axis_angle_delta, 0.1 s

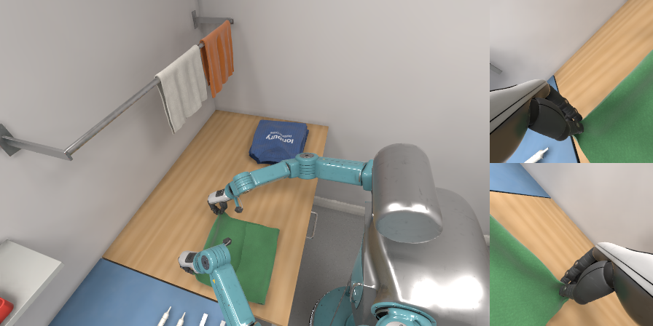R 709 -95 845, 8 1 -100, 99 12 8, 0, tips 15 36 125, 22 49 125, 4 50 127. L 694 156 846, 8 0 -100, -100 0 -8, 0, tips 15 -36 125, 22 -50 126, 4 -50 126. Base. Camera 344 444 1730, 28 -66 -69, -94 -33 -6

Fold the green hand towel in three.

right position: -0.8 0.0 1.2; rotation: -0.01 -0.98 0.19 1.2; thumb: 0.6 4.0 -2.1; index: -0.4 -2.3 -1.3; middle: 0.1 -1.6 -0.9
left position: -0.8 0.0 1.2; rotation: -0.01 -0.87 -0.48 1.1; thumb: 0.5 -4.1 -2.1; index: -0.5 2.7 -1.5; middle: 0.1 1.5 -0.9
base: 0.0 0.0 0.0
